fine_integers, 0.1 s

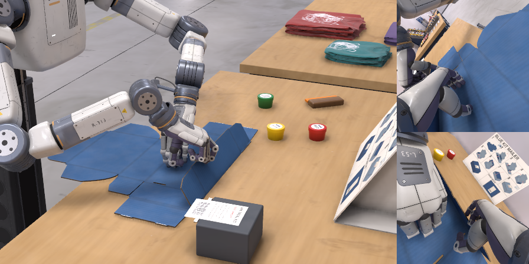R 567 -146 849, 3 1 -100, 85 53 3, 28, tips 16 18 107, 16 79 108, 6 44 75, -10 40 66, -21 39 60. L 482 -60 818, 11 -1 -99, 0 100 -2, 54, tips 14 -11 124, 21 -80 125, 4 -80 125, -12 -81 122, -28 -83 109. Base. Camera 1137 -1439 1571, -36 84 -41, 92 39 0
56690,-14557,84932,15216,27291,382,2820,1630,1794,10664,1575,7862,10793,624,4367,7496,-966,3995,6589,-2148,3888,5956,48158,-6037,81783,-44,30293,-227,5391,1396,-1105,12434,2111,-7984,12530,403,-8008,12542,-1235,-8097,12172,-2785,-8288,10937,0,0,0

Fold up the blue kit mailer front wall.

55256,-15451,83396,14397,27601,906,2646,1622,1775,10669,1637,7517,10774,623,4273,7524,-973,4010,6577,-2123,3902,5947,48209,-5721,79873,-42,30389,-276,3903,1793,-1754,12484,2170,-8149,12542,407,-8012,12538,-1232,-8114,12174,-2779,-8306,10934,-1,1,-3
